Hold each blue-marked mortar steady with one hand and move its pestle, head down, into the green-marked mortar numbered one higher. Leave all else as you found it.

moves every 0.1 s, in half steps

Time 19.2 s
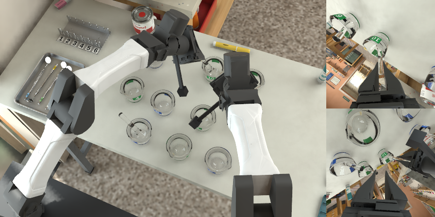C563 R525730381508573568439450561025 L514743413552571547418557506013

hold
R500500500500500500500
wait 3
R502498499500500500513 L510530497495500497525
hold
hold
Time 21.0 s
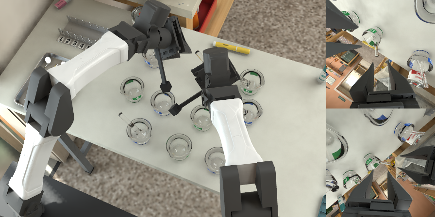C563 R508732394503565576450435557038 L497728412546573550415553500038

R349544609531524549500 L319510557484470532500
R370538603528522544500 L330552552477472534500
R399532590524516533500 L354552549479476527500
R429526571518512524500 L387548548485480519500
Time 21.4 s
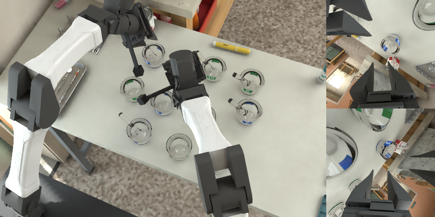C563 R487740406496557582467422553038 L473728422530581551412544483038

R459520554 L427552536
R482516539511508509500 L460550520
L484540509
hold
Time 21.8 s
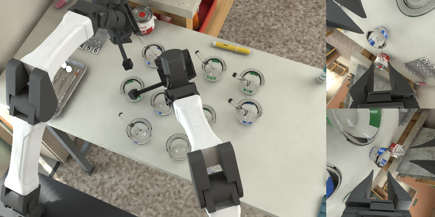C563 R482742411495554584472418550038 L464732426524583550412540476038

R499510517 L498518501
R498512515
hold
R498514515502502501500 L501518504499500504500
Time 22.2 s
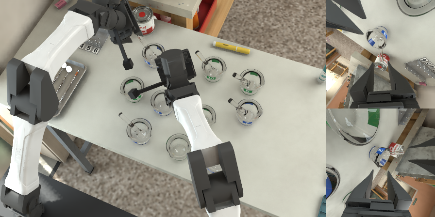C563 R482742411495553585473418550038 L464733427524583550411540476038

R497518518505494503500 L509520518504496501500
R493528525506486505500 L519526530508494498500
R485550534508478506500 L527546536508492498500
R482570539506474507500 L534566538506492498500
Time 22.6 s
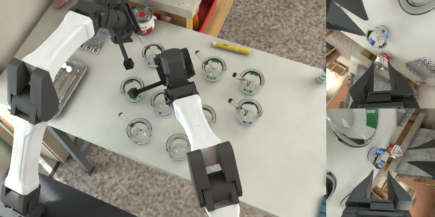C563 R481743413492552585472417548038 L465733428524583551412541476038

R491588532502476506500 L534576536504492499500
R497590520495482504500 L530572531502492499500
R501570510 L522552527
R498544509 L518528526506494498500
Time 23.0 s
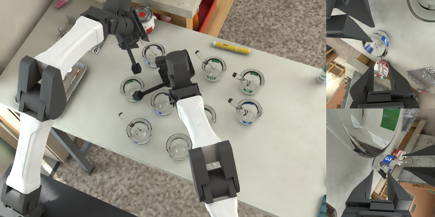C563 R480753418484551585471416545038 L468744430523584549412539474038

hold
L513504523
R503532495495496497500
hold
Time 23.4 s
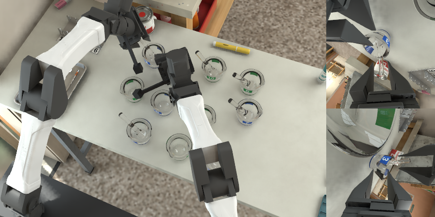C563 R479751419482549586471414543038 L469744431523583550412540474038

hold
R504540493493498498491 L509510516504496501483
hold
hold
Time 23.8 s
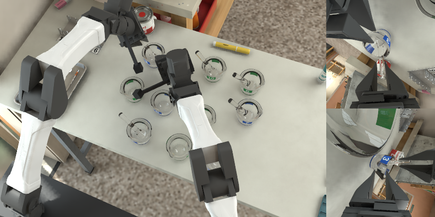C563 R479751419482549586471414543029 L469744431523583551412541474021

hold
hold
hold
R504540493493498498497
hold
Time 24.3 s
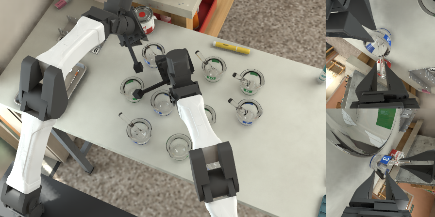C563 R479751419482549586471414543026 L469743431523583551412541474021

hold
R504540493493498498497
hold
R504540493493498498497 L509516510
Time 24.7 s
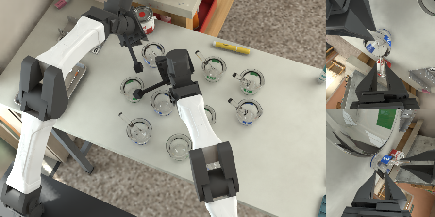C563 R479751419483549586471414543021 L469743431523583551412541474021

hold
hold
L509516510502498499489
hold
hold
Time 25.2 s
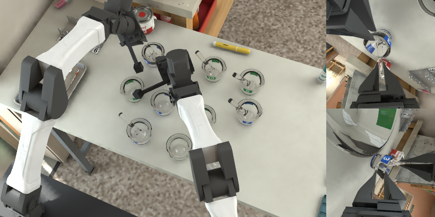C563 R479751419482549586471414543021 L469743431523583551412541474012

L507516510502498499496
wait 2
R503546491 L502510508501498502500
R503562489489498497500 L489494499497496503500
R504572486 L476460490495496506500
R504574486486498496500 L466404485502500506500
L462358471507510510500
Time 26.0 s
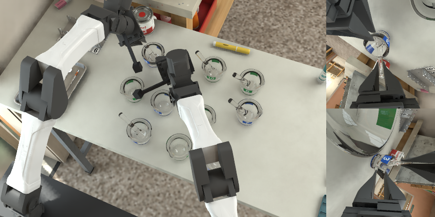C563 R479751419482549585471414543021 L467742430521584549412538472012

L461336447510526520500
L459334418510542528500
L459366389506552534500
L461414374501554537500
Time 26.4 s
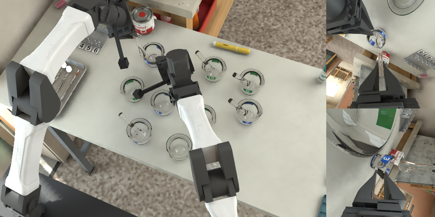C563 R479752419482549585471414543021 L464726424521584549407532485012

L473460374499552534500
R505566488489498497500 L481494387498546530500
R503550491491498497500 L484508409499536523500
R504538493493498498500 L486502437503526516500
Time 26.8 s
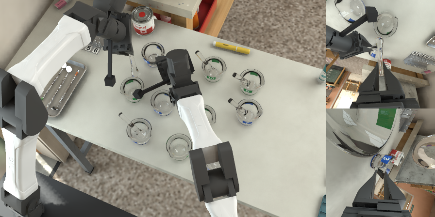C563 R479751419482549585471414543021 L461725405519589540402518506012

R505536494 L490490467507516508500
hold
hold
hold
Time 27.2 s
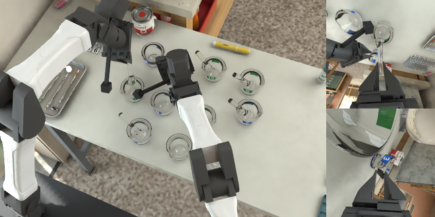C563 R479751419482549586471414543021 L460727401518591538402515510012

R500500500500500500500 L500500500500500500500
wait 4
L490474501504498499500
L485456505508496498500
L485462506
L490476507
L490478507
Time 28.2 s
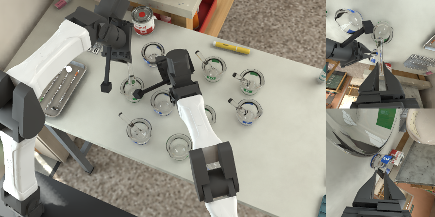C563 R479751419482549586471414543021 L459727402518591538402515510012

L492480507
hold
hold
L498480513513498494500
L504492520517498493500
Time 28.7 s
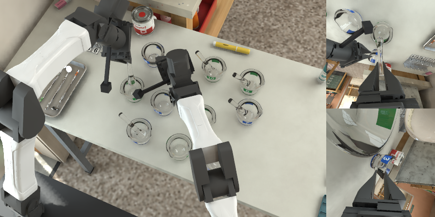C563 R479751419482549586471414543021 L459727402518591538402515510012

L505548517512498497500
L504598513504498501500
L500608506499498504500
L494594500495498506500
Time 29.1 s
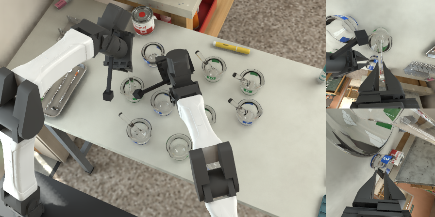C563 R479751419482549586471414543021 L459739400517592536401514509012

L495566506497498505500
L498544509
hold
hold
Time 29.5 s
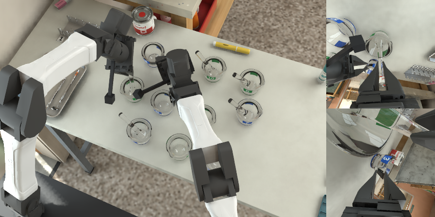C563 R479751419482549586471414543021 L459742400516592535401514509012

R502502499500500500517 L498524507501498504526
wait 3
R501496502 L495518504
R501458504508500500500 L489488497
R501416504515498500500 L481450487498494501500
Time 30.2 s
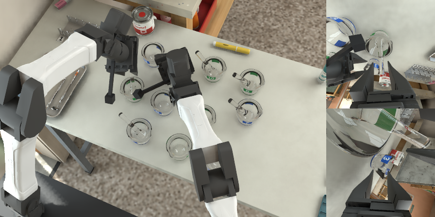C563 R479751419482548586471414543038 L459742401516592536401514509038

R501390489512490492500 L481420477494488495500
R498372463505482482500 L482392461488478489500
R496372407484466465500 L487376443485464477500
R496392345454454451500 L492376423480450468500
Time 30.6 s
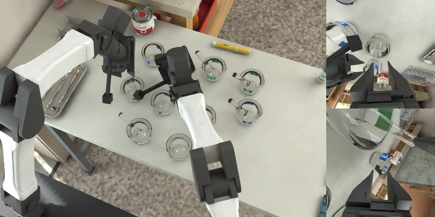C563 R479747417482550585467416542038 L457739397514594532401514505038

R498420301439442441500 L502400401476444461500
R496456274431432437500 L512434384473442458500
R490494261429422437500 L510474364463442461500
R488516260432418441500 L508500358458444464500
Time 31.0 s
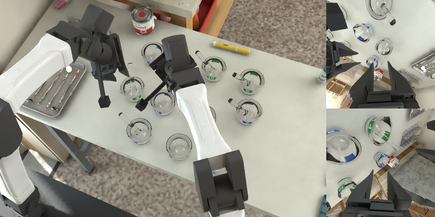C563 R479732394480571567436438546038 L456725384523593529407530479038

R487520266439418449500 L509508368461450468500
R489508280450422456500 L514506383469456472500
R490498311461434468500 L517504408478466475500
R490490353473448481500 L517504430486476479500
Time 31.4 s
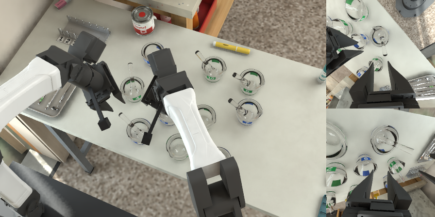C563 R477738366481590539411467533038 L454729365526595517416531455038

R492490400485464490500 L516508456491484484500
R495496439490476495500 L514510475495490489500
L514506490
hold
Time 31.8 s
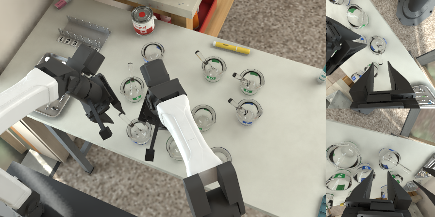C563 R476739356481594530406474523038 L454731359527595513420530448038

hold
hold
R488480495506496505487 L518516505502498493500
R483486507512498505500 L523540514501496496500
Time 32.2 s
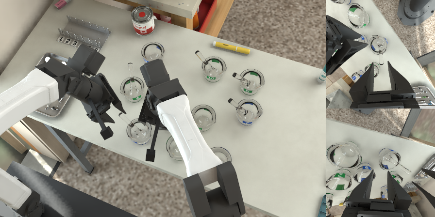C563 R476739356481594530406474522036 L455731360528595514421531448038

R481534506509502502500 L527570519500494500500
R478582504505504496500 L527592521499492504500
R479592500503504495500 L520596513496494507500
R484580496500504494500 L510580505496494507500
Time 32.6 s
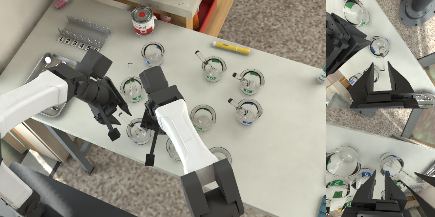C563 R475747354482594529406475522025 L458740361527595513421530446038

R488562501 L504550505498496507500
R495548504499504496500 L502530508501496504500
hold
hold
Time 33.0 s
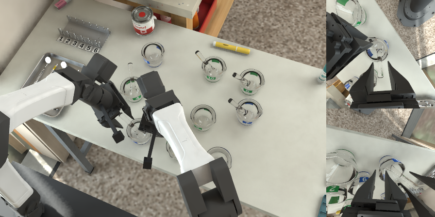C563 R474750354483594530406475522025 L458744361526596512421528445038

R499536498497502497482
hold
hold
hold
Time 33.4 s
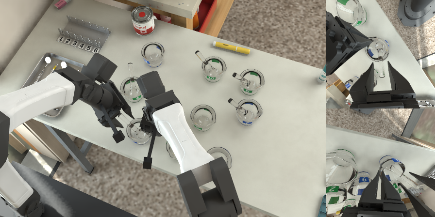C563 R474750355482594530406475522006 L459744362526596513421529445038

hold
hold
L498518501499498504471
hold
hold
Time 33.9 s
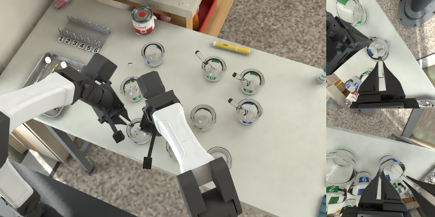C563 R474750355482594530406475522006 L459744362526596513421529445012

hold
L494498493499500504500
L486462481496504507496
L482418474495506506500
L478370475494506502500
L483346492501504496500
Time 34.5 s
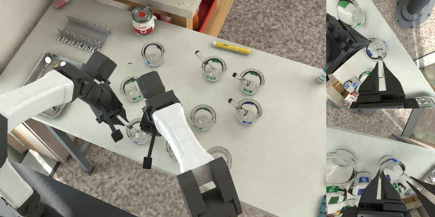C563 R474750355482594530406475522006 L457740360524597509420525445012

L489358512507502490500
L491398511508500491500
L490444501
hold
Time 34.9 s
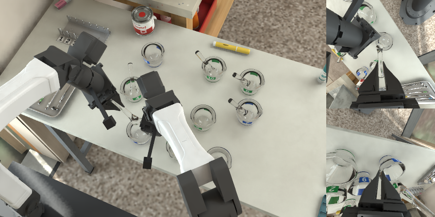C563 R474750355482594530406475522006 L457724363527595515422531446012

hold
hold
R500500500500500500500
hold
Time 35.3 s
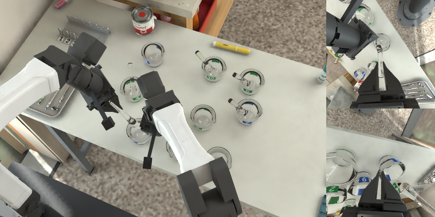C563 R474750355482594530406475522006 L456724362526596513421528445012

hold
hold
R500502500500500500519
hold
hold
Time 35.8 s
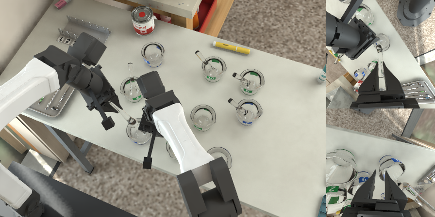C563 R474750355482594530406475522025 L456724362526596513421528445012

hold
R503488497499502496500
R513458496499504496500 L505476503
R527422492501504498500 L510482505503500495500
R537388491502500501500 L524492510502496501500
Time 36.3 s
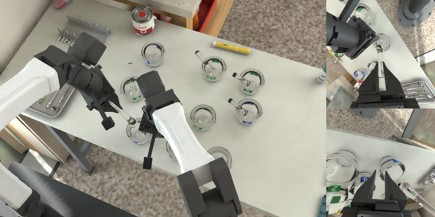C563 R475749354483594528406476523025 L456724362526596512421528445012

R557370496507498504500 L548500515500492506500
R599370504510502505500 L584502523498488509500
R637386518514506506500 L618508526497484511500
R664410533518510505500 L641514525498478513500
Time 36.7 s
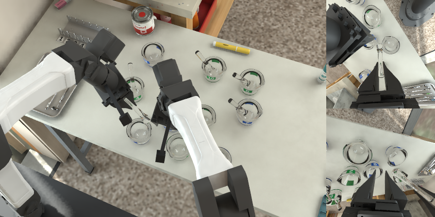C563 R488735356483593533407474526025 L468724364524596513421527444012

R680440537517512501500 L651514524500474513500
R682466530513512500500 L653516524501474512500
R674484526508510500500 L642518521501474510500
R669500521502510499500 L618522517501478510500
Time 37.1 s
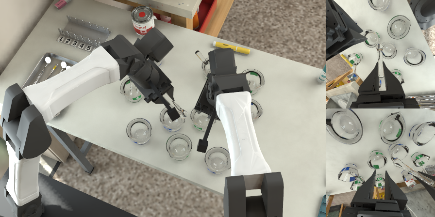C563 R516732361488592537410474535025 L493725368522596516425528440012

R662508519498510501500 L591526513500482508500
R652508520498512501500 L566530512500486508500
R630508522498510501500 L548530513502490506500
R592514515497508503500 L534526517502492501500
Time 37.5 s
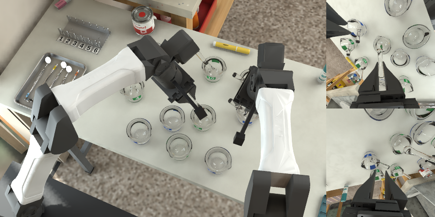C563 R540731365493591541414474543025 L505727369521596518427528437012

R554516505 L524520518504494499500
R522514498 L517514514
R503512497495496504500 L514508513506496498500
hold
hold
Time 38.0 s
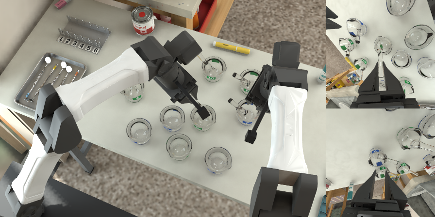C563 R545731366494591541415474545025 L505728370521596518428528437012

L514488511508496493500
L514472506511494488500
L515476508514492485500
L515486508516490485500
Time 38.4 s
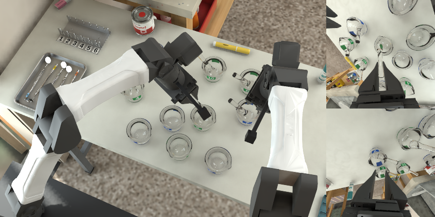C563 R545731366494591541415474545025 L505730370521596519429528436012

L514498511520486484500
L517506516522482481500
L517516516522480483500
L514522513519482486500
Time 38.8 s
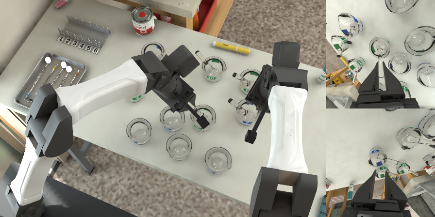C563 R545731366494591541415474545025 L504736369520595523432530434012

L512516511516486489500
L510500507512492490500
L511480509512494490500
L510470507
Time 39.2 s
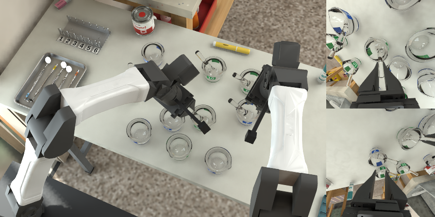C563 R545731366494591541415474545025 L504743369519595525435532431012

hold
hold
L500500500500500500500
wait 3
L500498500500500500526
hold
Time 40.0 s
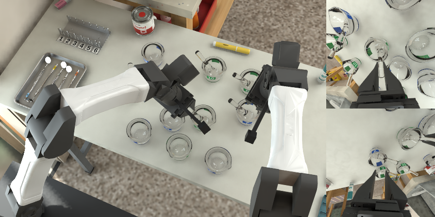C563 R545731366494591541415474545025 L504744369519595525435532431013

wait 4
R495510497
R498506499499498502500
R500500500500500500500
hold
hold
hold
L500500500
hold
hold
R505506503502498501500 L496468493502502499500
R514510506504498501500 L494434485501506498500
R523510508508498500500 L490398472502514493500
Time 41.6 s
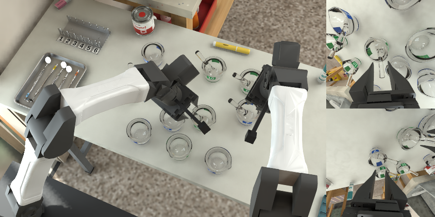C563 R546731366494591541415474545025 L504744369519595525435531431038

R534506509510500499500 L498368463504524486500
R546506507512502499500 L548372473514540475500
R553500509514502498500 L609402489519552465500
R549500511514502498500 L652450501523560464500
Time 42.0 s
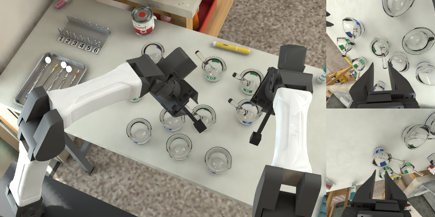C563 R550734366496591542415474547025 L506731366526593526430537439038

R540502509 L667498507523560466500
R523504508 L647540511518550476500
R510506505 L610562507511538486500
R501504504509496502500 L573554508
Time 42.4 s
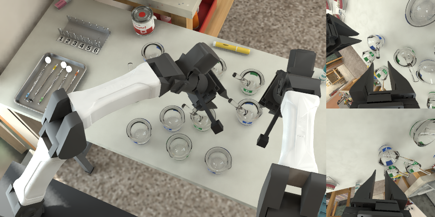C563 R555737366497590543416474548025 L526731368544586527424551460038

R499496504507496502500 L551532510505516490500
R500488506 L538514508
hold
R500482506508496500500
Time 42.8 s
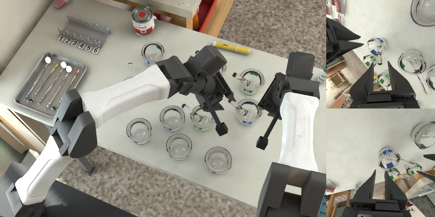C563 R555739365496590543416474548025 L530734369546585526423553464038

L519508501
R502484508 L519510501
R503484512512496499500 L522518504503508495500
R503488518516498497500 L529526508
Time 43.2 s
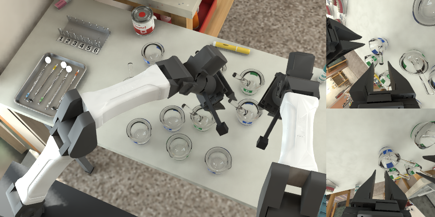C563 R555739366496590543416474547025 L531734369548584527424554465038

R500502523518500497500 L539542512507512496500
R494518523517504495500 L546556516509514495500
R492542517511504495500 L544562514507514496500
R493564510505504496500 L541562511507514496500
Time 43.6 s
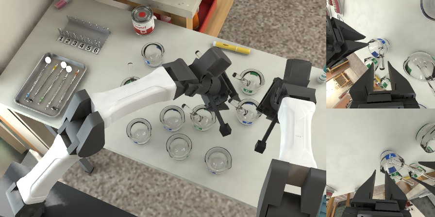C563 R554746366497590544416474547025 L535740372548583527423555469038

R493564504501504498500 L534548509
R490560503498502499500 L528532504
R492550500 L526516503
hold
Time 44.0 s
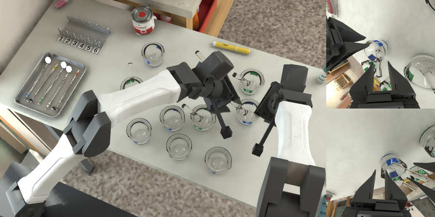C563 R553750366497589545416474547025 L536744372548583527422555471038

L523504501502506493500
R495538497
hold
R495536497494502500482
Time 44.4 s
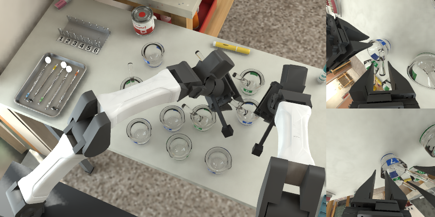C563 R553751366497589545416473547025 L537743373550582528423557472038

hold
hold
R498538492493502498497
hold
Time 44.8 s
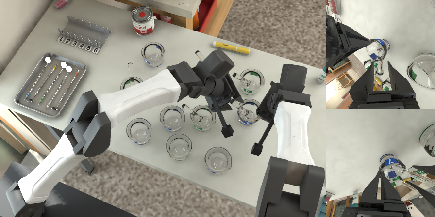C563 R553751367497589546416473547006 L537743373550582528422557472038

hold
R498538492493502498508 L513516496499506498471
hold
hold
